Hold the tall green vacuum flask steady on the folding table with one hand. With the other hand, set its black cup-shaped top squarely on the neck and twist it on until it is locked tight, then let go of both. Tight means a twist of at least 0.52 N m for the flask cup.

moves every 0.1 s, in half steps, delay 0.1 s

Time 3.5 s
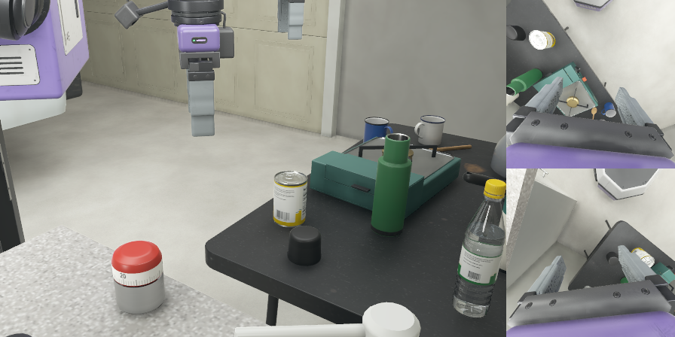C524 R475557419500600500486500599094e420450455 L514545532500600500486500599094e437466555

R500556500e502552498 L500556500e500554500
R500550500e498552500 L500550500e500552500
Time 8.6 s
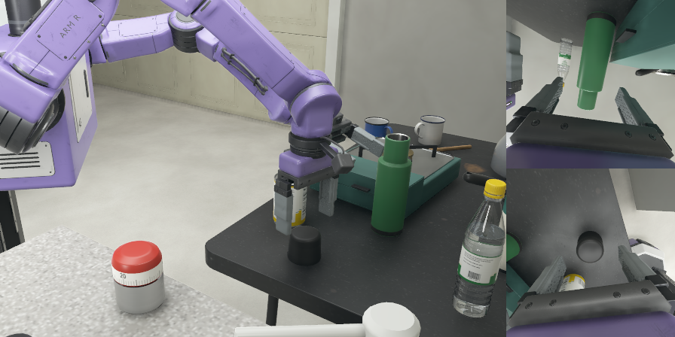C524 R517612446500600500422500437094e454504436 L552595478567528431572500570094e458551567

R500554500 L547528451
R500548500 L545528459
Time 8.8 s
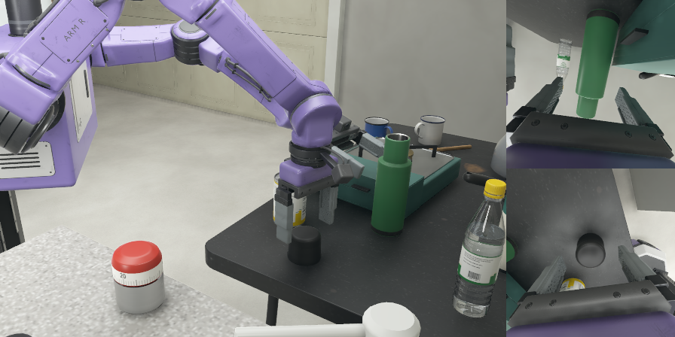C524 R517617446500600500422500437094e456506436 L555597473567528431572500569094e458561563

R500542500 L541528471
R500532500 L531524481
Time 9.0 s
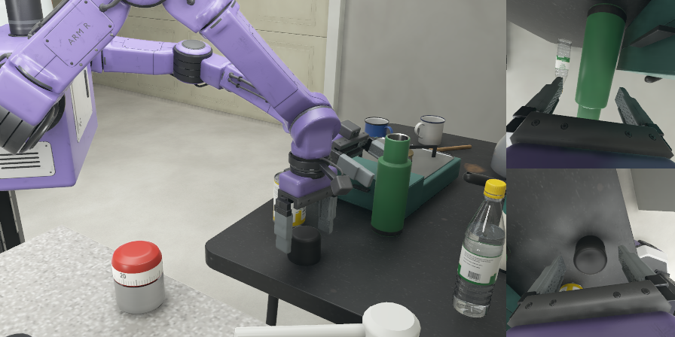C524 R517621446500600500422500437094e458508437 L559599469567527431572500569094e457572557

R500522500 L520518485
R500512500 L510510490
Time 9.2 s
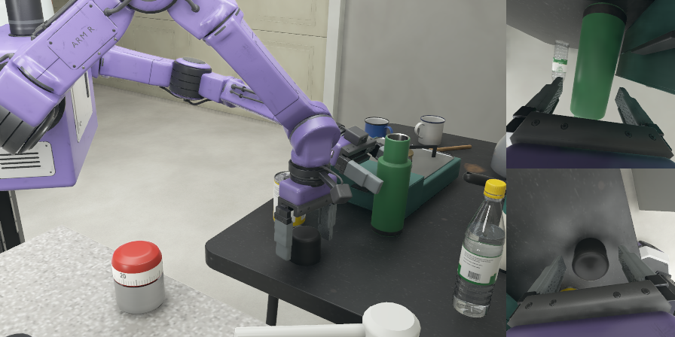C524 R517624446500600500422500437094e458509437 L562601468567528431572500569094e457574554

hold
hold
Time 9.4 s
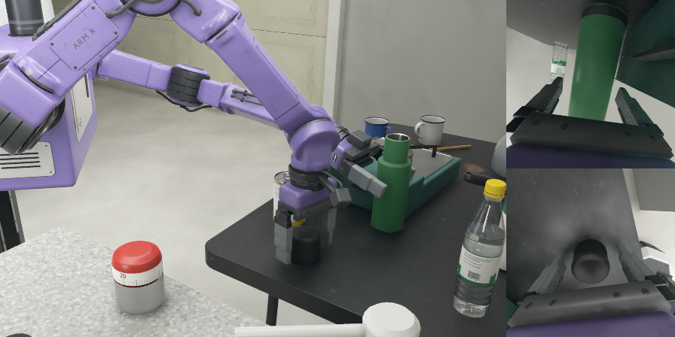C524 R517625446500600500422500437094e459510437 L563602467567527431572500570094e456576550

R500498500500500500460 L500498500500500500460
R500498500500500500460 L500500498500500500460
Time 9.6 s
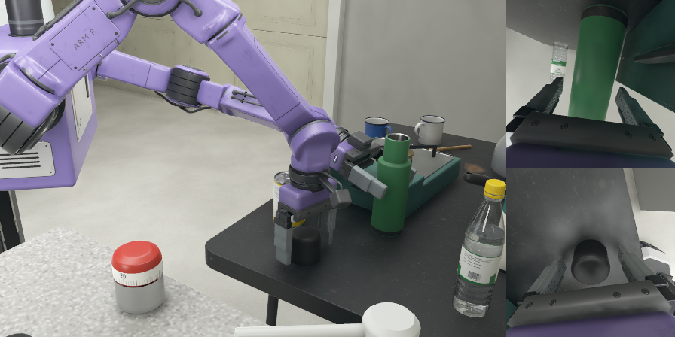C524 R517625446500600500422500437094e459510437 L563602467567527431572500570094e456576550

R500500500500500500460 L500500498500500500460
R500500500500500500490 L500500500500500500490
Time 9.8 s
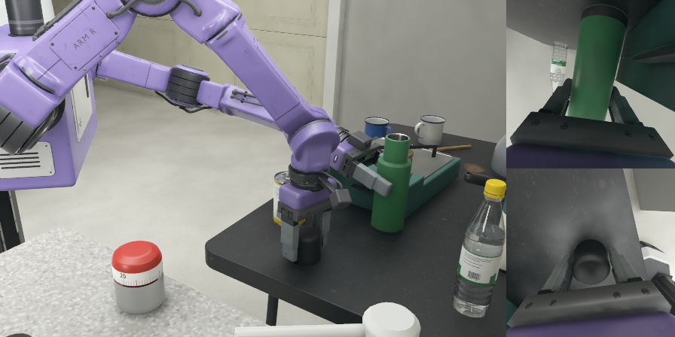C524 R517625446500600500422500437059e459510437 L563602467567527431572500570060e456576550

R500500500500500500490 L500500500500500500490
R500500500500500500490 L500500500500500500490
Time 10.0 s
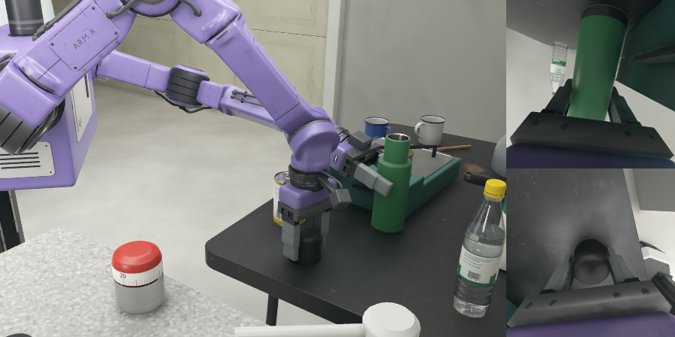C524 R517625446500600500422500437059e459510437 L563602467567527431572500570060e456576549

hold
hold
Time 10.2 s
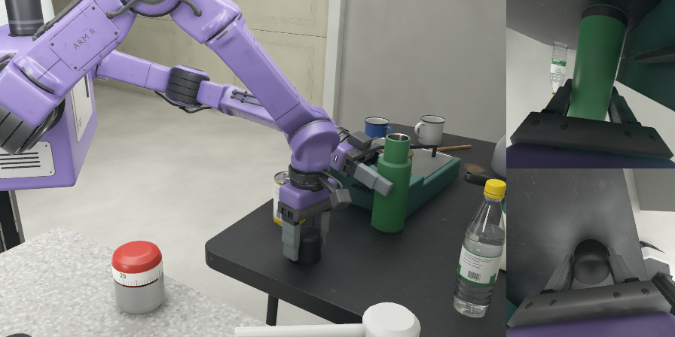C524 R517625446500600500422500437059e459510437 L563602467567527431572500570059e456576549

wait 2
R504478504500492500500 L498496500
R510452508500482500500 L494492502500502500500
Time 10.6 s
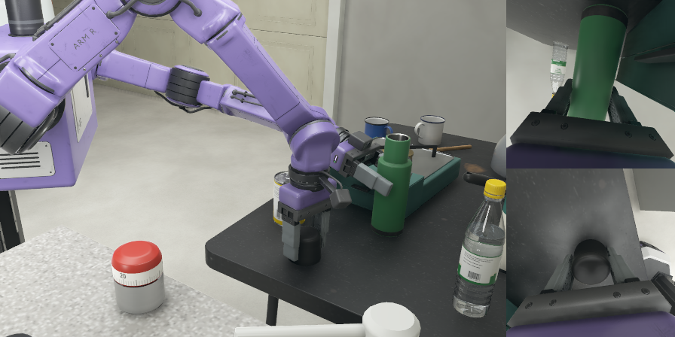C524 R517625446500600500423500436059e459510437 L563602467567527431572500570059e456576550

R520416517500472500500 L484488504500506500500
R525392521500466500500e468468491 L472488507500508500500
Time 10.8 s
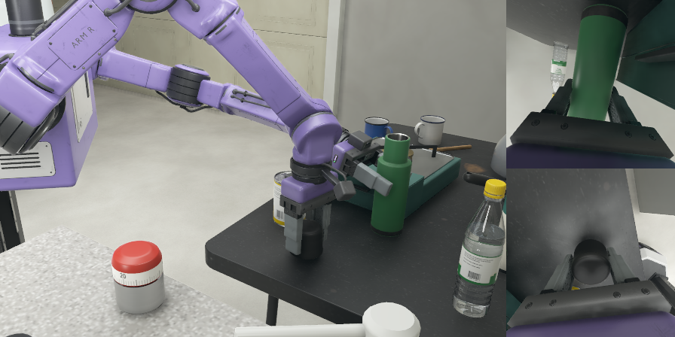C524 R519619447500600500428500431059e457508436 L562602467566528430573500569059e456576551

R529376525500464500500e468468493 L460492509500512500500
R531372527500462500500e470474493 L454496509500514500500e496512558
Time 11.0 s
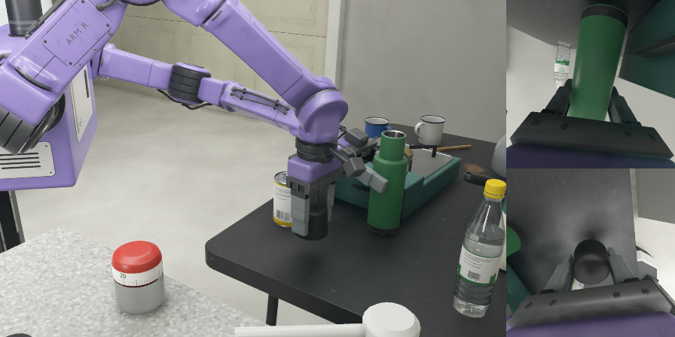C524 R521608449500600500436500423059e454505435 L559601467564528429574500567059e457575556

R531370527500462500500e476480491 L454500509500516500500e491522550
R533372527500462500500 L458504509500514500500
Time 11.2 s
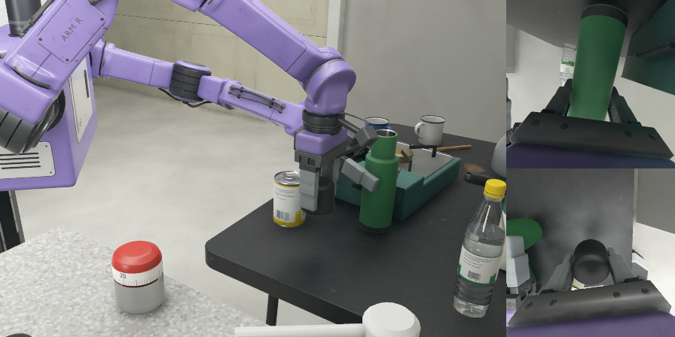C524 R524597451500600500445500416059e452503434 L555601468561528426577500563059e456577561

R539376531500462500500 L468506507500512500500
R547386539500462500500 L480506503
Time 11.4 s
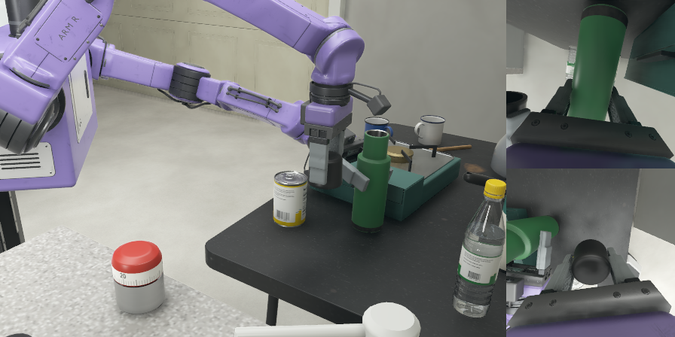C524 R527586454500600500455500411059e451502434 L552601469558528424580500560059e455578564

R564412554500464500500 L490506502
R582442568500464500500 L496506500
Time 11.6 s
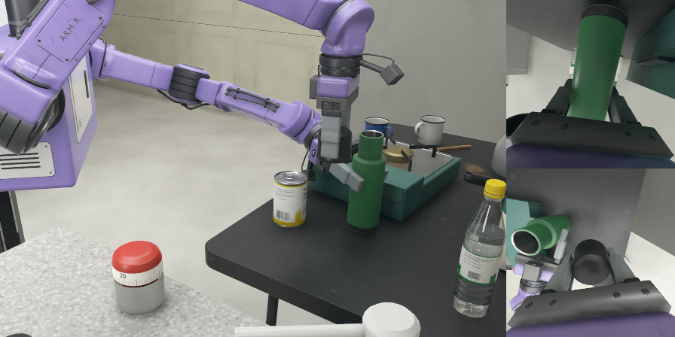C524 R530578457500600500463500407059e451502434 L551602469557528423581500559059e455579565

R586476572500462500500
R580500568500464500500
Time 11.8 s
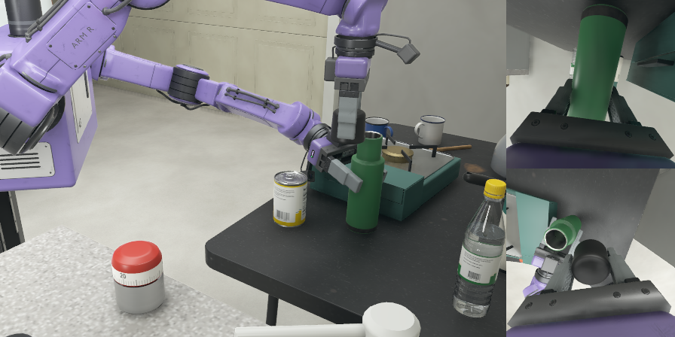C524 R537573463500600500473499404059e456507437 L550602469557528423581500559059e455579565

R561512552502468500500
R545514537502476500500
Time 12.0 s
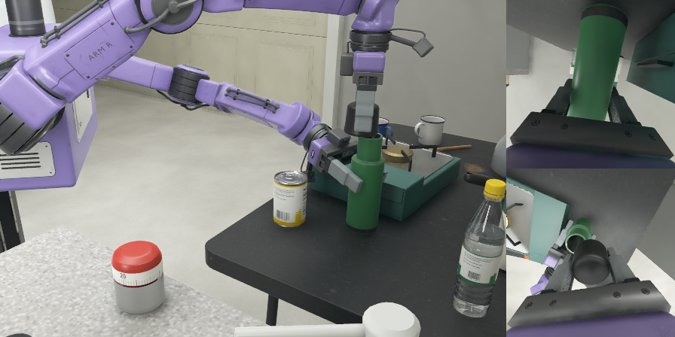C524 R545574469500600499486499401059e465520444 L551602469557528423581500559059e455579565

R525510521
hold
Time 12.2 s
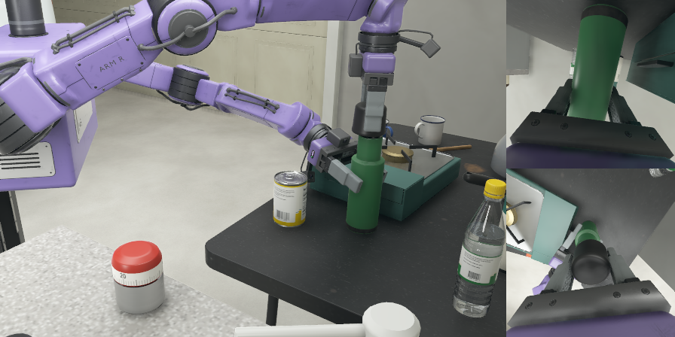C524 R548575472499600500492500400059e468527447 L551602469557528423581500559059e455579565

hold
hold
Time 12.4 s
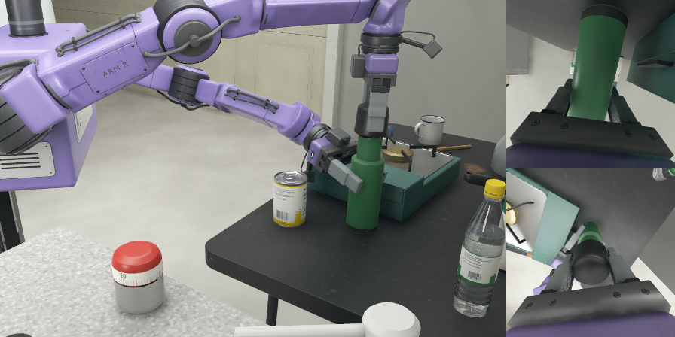C524 R548575472500600500492500400059e469527447 L550602469557528423581500559059e455580565

hold
R500502500
R502506502
R502510502
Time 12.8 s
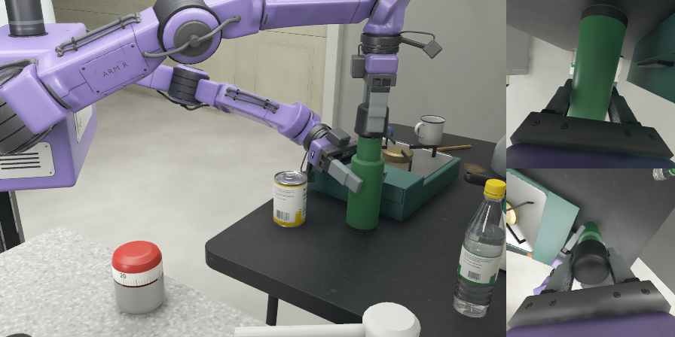C524 R548575472500600500492500400059e469527447 L550602469557528423581500559059e455580565

R502514502
R500514500
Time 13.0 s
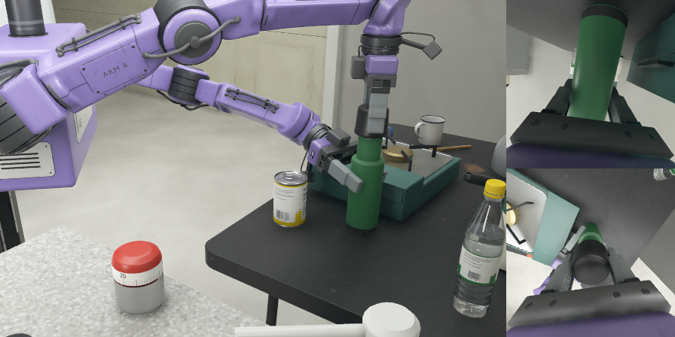C524 R549576472500600500492500400059e469528447 L551602469557528423581500559059e455580565

R500514500
R500514498
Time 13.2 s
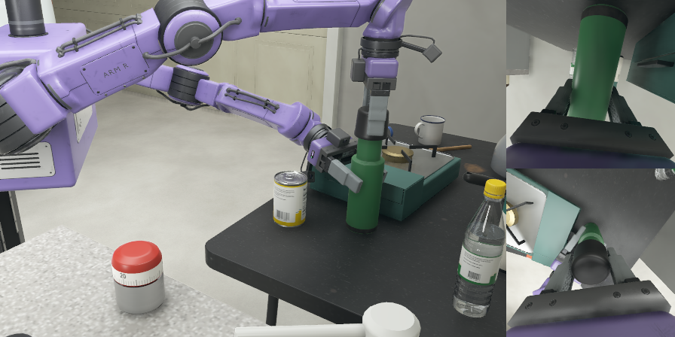C524 R549577472500600500492500400059e469528447 L550602469557528423581500559059e455580565

R500514500
R500514500
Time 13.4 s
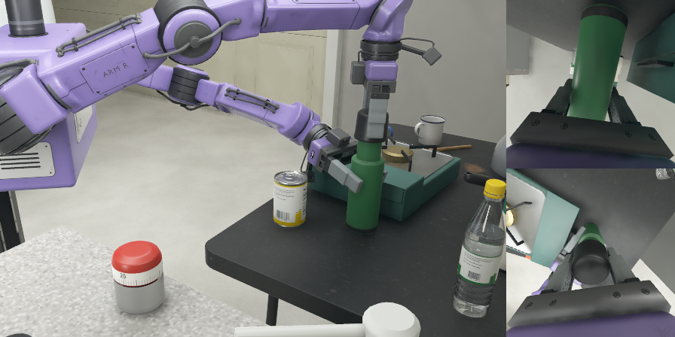C524 R549579472500600500492500400059e469528447 L550602469557528423581500559059e455580565

R500512500
R500512500
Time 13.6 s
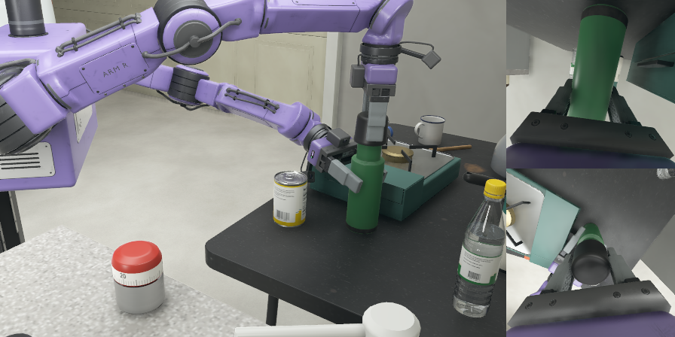C524 R549579472500600500492500400059e469528447 L550602469557528423581500559059e455580565

R500514500
R500514500
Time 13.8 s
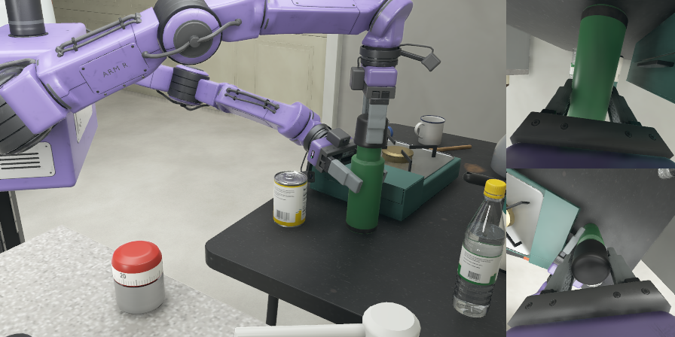C524 R549581472500600500492500400059e469527446 L550602469557528423581500559059e455580565

R500514500
R500514500
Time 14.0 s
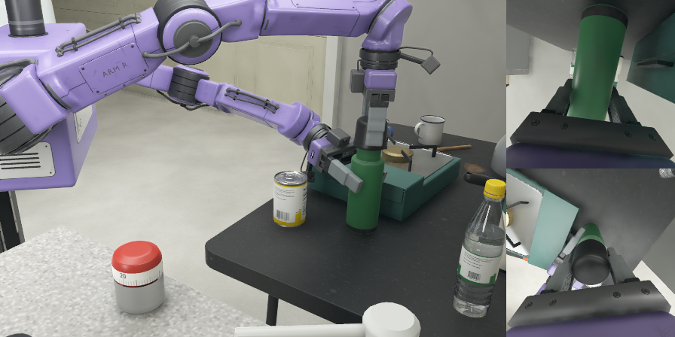C524 R549582472500600500492500400059e469527446 L550602469557528423581500559059e455580565

R500514500
R500514500
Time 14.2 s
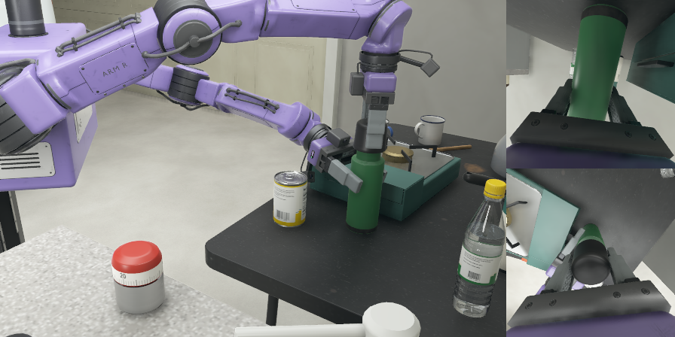C524 R549583472500600500492500400059e469527446 L550602469557528423581500559059e455580565

R500514500
R500512500
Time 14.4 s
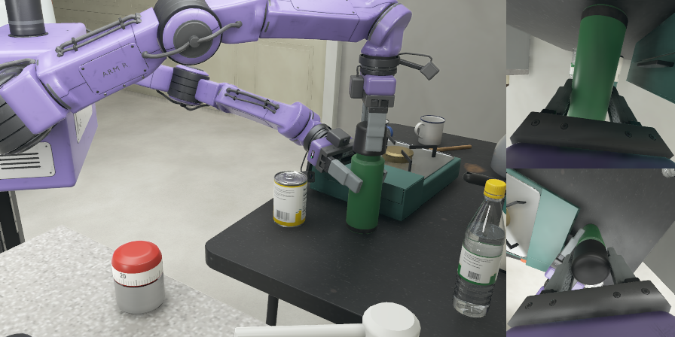C524 R549585472500600500492500400059e469528446 L550602469557528423581500559059e455580565

R500514500
R500510500500506500500
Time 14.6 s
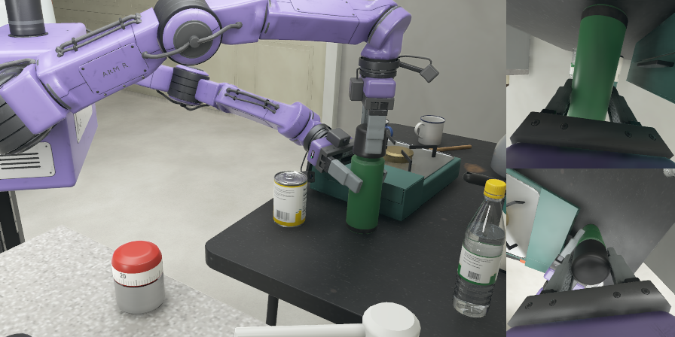C524 R549586472500600500492500400059e469528446 L551602469557528423581500559059e455580565

R500508500500518500500
R500504500500540500500
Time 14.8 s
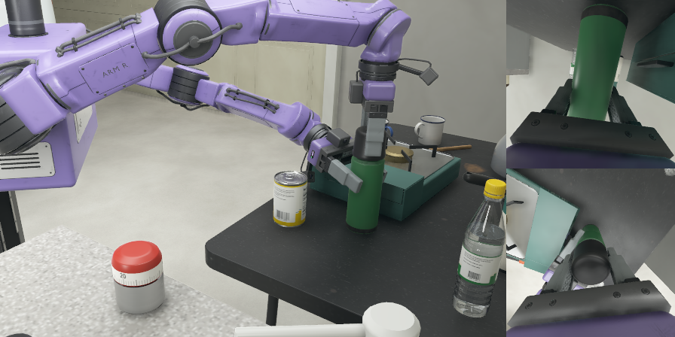C524 R549586472500600500492500400059e469528446 L551602469557528423581500559059e455579565

R500504500500566500500
R500504500500590500500
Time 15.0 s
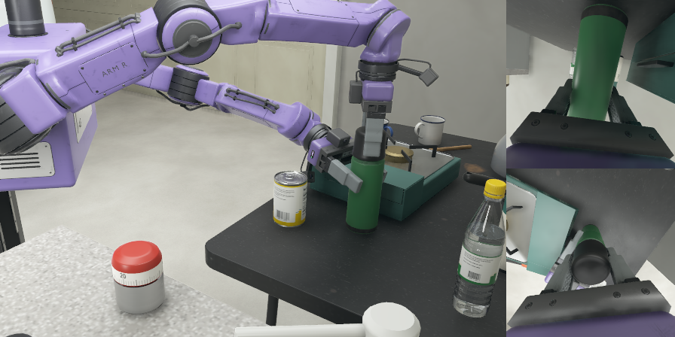C524 R548586472500600500478500402059e469527446 L550602469557527423581500559059e455580565

R500504500500610500500
R500504500500622500500
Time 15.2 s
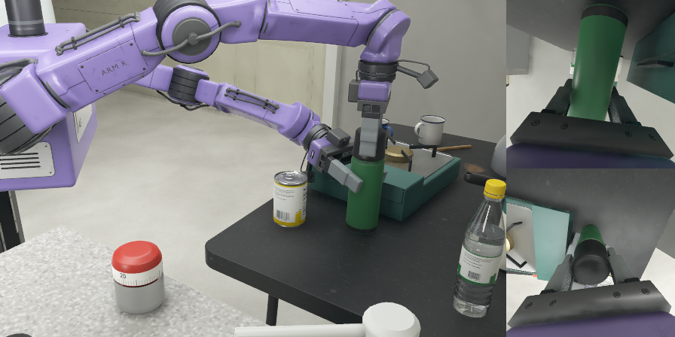C524 R548587472500600500452500412059e468527447 L550602469557527423581500559059e455580565

R502504502500628500500
R502504502500630500500
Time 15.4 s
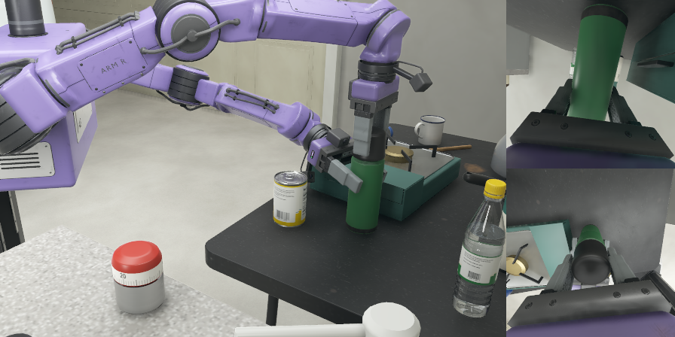C524 R548587472500600500424500435059e468527448 L550602469557527423581500559059e455580565

R502504502500632500500
R502504502500632498500
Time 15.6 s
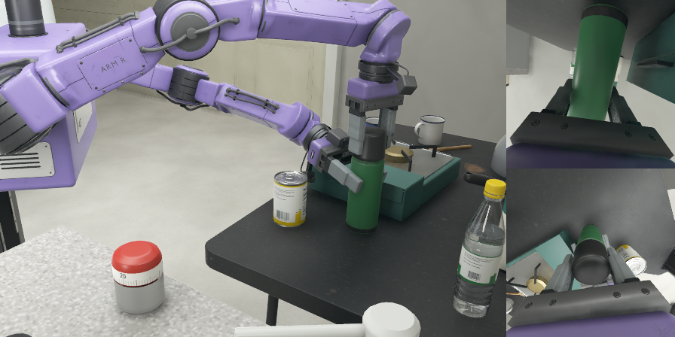C524 R548587472500600500405500469059e468527449 L550602469557527423581500559059e455580565

R502504502500632498500
R502504502500630498500
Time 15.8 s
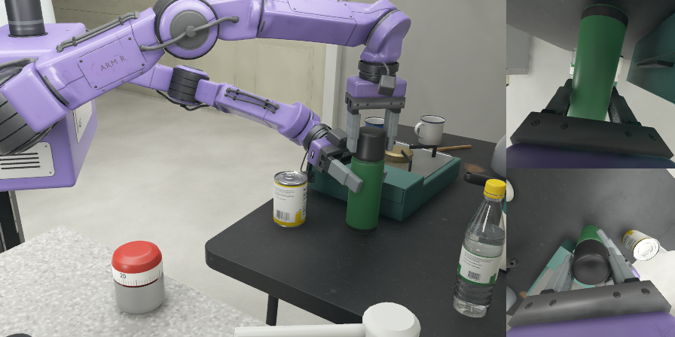C524 R548587472500600500400500507059e468527450 L550602469557527423581500559059e455580565

R502504500500630498500
R502504500500630500500
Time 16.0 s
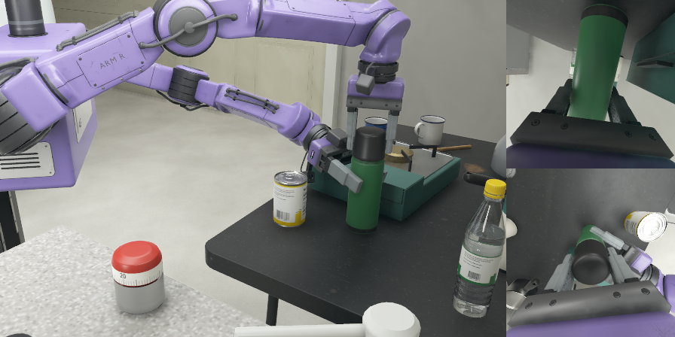C524 R548587472500600500410500544059e467527451 L551602469557527423580500559059e455580565

R502504500500632500500
R502504500498632500500
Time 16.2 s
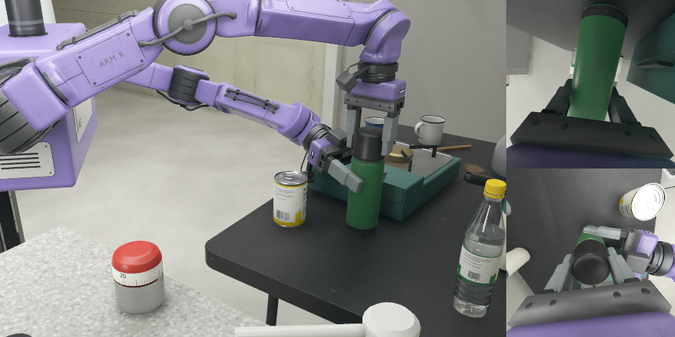C524 R548587472499600500434499575059e467527452 L551602469557527423581500559059e455580565

R502504502498630498500
R502504500498630498500e497502520
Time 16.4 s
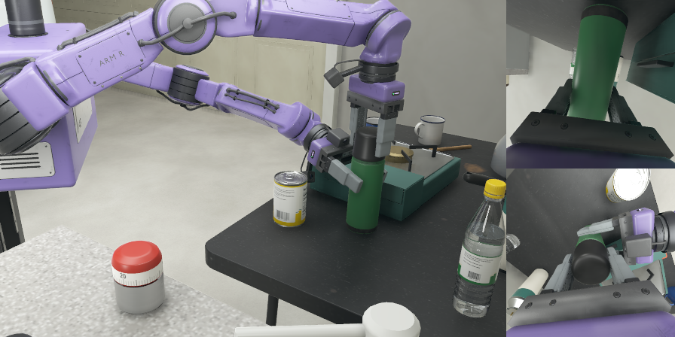C524 R548587472499600501467499595059e467527453 L551602469557527423580500559059e455580565

R502504500498630498500
R502504500498632500500
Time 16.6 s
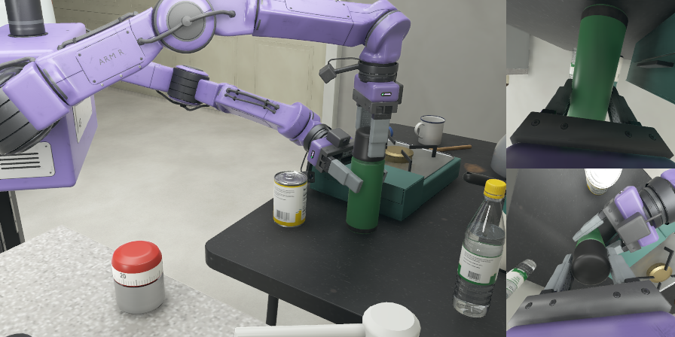C524 R548587472500600501505499600059e466527454 L551602469557527423580500559059e455580565

R502504500498632500500
R502504500498630500500
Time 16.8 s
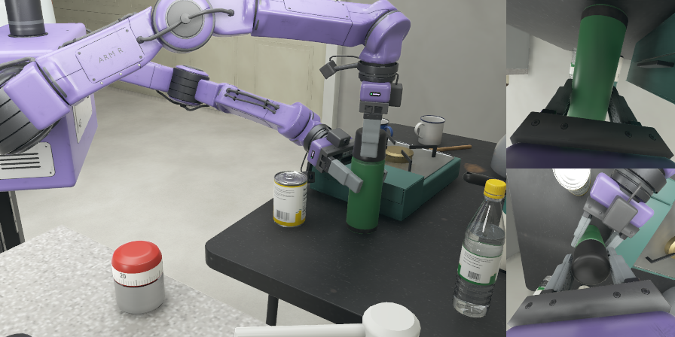C524 R548587472500600500534500594059e466527455 L551602469557527423580500559059e455580565

R502504500498630500500
R502504500498630500500
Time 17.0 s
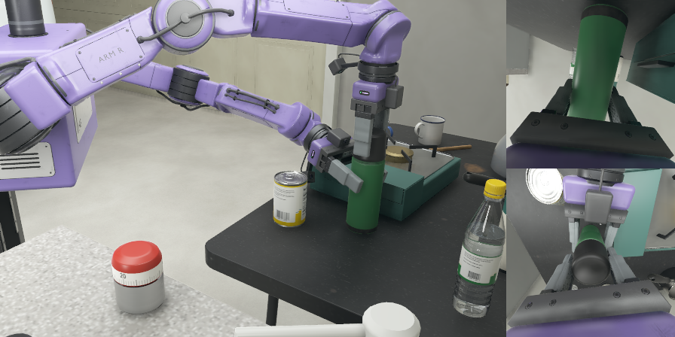C524 R548587472500600501567500574059e466527456 L551602469557527423580500559059e455580565

R502504500498632500500
R502504500498622500500
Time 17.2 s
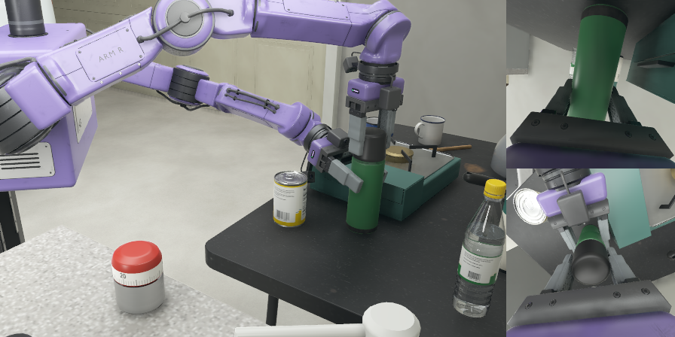C524 R548587472500600500590500544059e466528456 L551602469557527423580500559059e455580565

R500504500498606500500
R500504500500576500500
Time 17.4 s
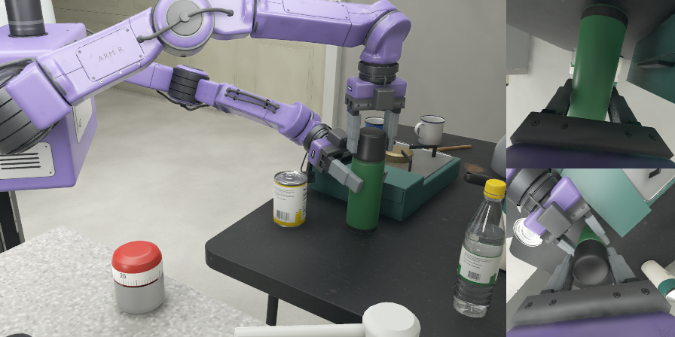C524 R549587472500600500600500507059e466528457 L551602469557528423580500559059e455580565

R500504500500542500500
R500504500500518500500
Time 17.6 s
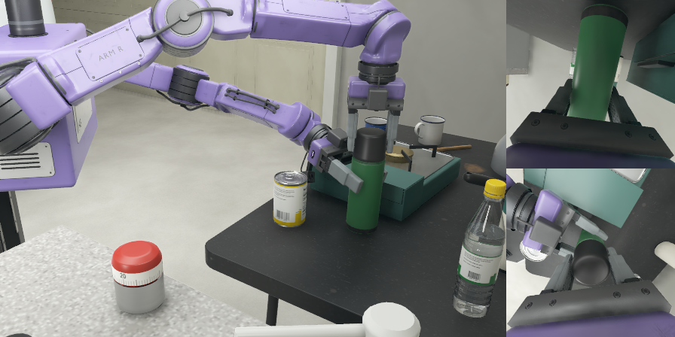C524 R548587472500600500598500481059e466528457 L551602469557527423580500559059e455580565

hold
hold
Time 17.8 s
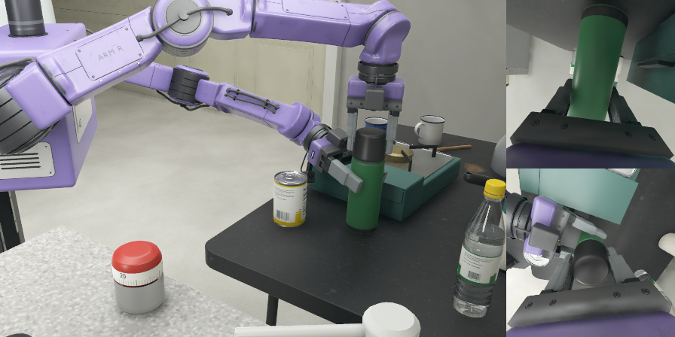C524 R548587472500600500597500474059e466528458 L551602469557527423581500559059e455580565

hold
R500500500
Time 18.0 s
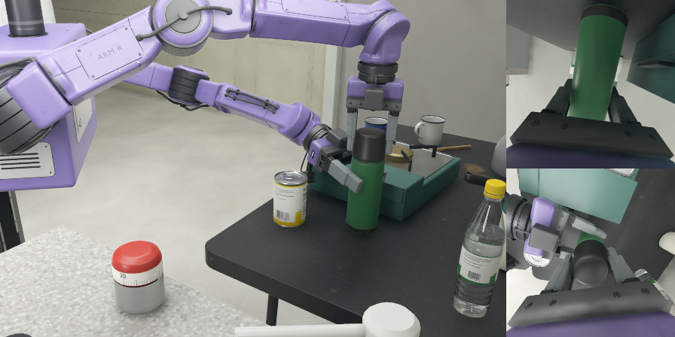C524 R548587472500600500596500473059e466528458 L551602469557527423581500559059e455580565

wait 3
R500500500500500500513
hold
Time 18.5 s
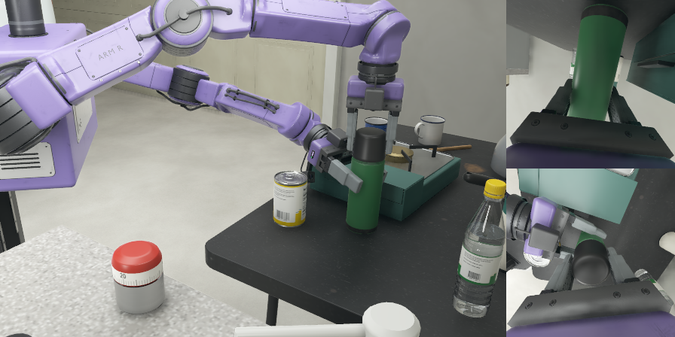C524 R548587472500600500596500473068e466528458 L550602469557527422581500559059e455580565

hold
hold
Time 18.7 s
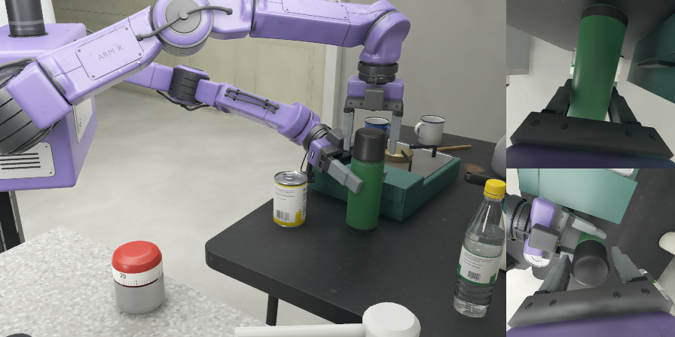C524 R548587472500600500596500473072e466528458 L550602469557527422581500559059e455580565

R500500500500488500500
R500502500500458500500
R502504500500426500500
